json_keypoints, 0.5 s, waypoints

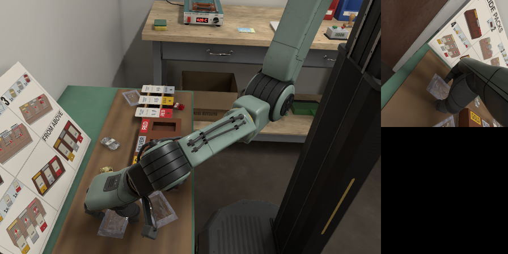R 515 320 35, -2 -26 -97, 100 -8 0, 35, tips 19 19 149, 19 94 150, 8 52 88, -13 49 78. Base. Camera 357 719 613, 0 -80 -61, -100 -4 5
{"arm": {"points": [517.0, 350.5, 151.0, 487.6, 321.7, 35.0, 542.0, 317.4, 35.1], "thumb": [19.2, 19.4, 148.5], "index": [19.2, 93.6, 150.4], "middle": [7.9, 52.5, 87.6], "ring": [-13.4, 48.5, 78.0]}, "base": [0.0, 0.0, 0.000]}

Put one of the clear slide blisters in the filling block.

{"arm": {"points": [517.5, 350.7, 182.9, 495.8, 320.9, 67.1, 533.9, 318.2, 67.0], "thumb": [19.7, 22.2, 147.9], "index": [20.2, 89.7, 149.4], "middle": [7.9, 52.4, 84.9], "ring": [-13.4, 49.5, 75.2]}}
